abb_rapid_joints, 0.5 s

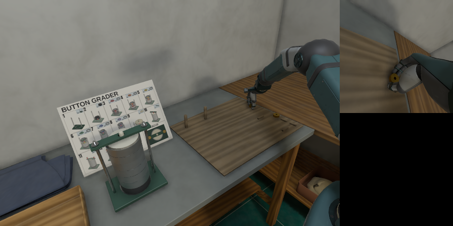R joints 52 61 64 18 0, 529 -573 25, 0 0 -100, 62 -79 0, 28, tips 15 25 124, 24 69 125, 6 68 125. Torso joints 592. Base. Camera 177 376 586, 63 -58 -51, -72 -68 -11
MoveAbsJ [51.9,61.1,64.0,17.9,-0.1], vmax, fine, tool0;
g_MoveTo 28.0;
Set_thumb [15.3,25.4,124.3];
Set_index [23.7,68.6,125.1];
Set_middle [6.4,68.4,124.8];
Set_torso [591.8];
Set_base [0.0,0.0,0.0];

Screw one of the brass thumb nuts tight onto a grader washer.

g_MoveTo 10.7;
Set_thumb [15.4,30.2,123.6];
Set_index [23.8,64.5,125.3];
Set_middle [6.5,65.2,125.3];
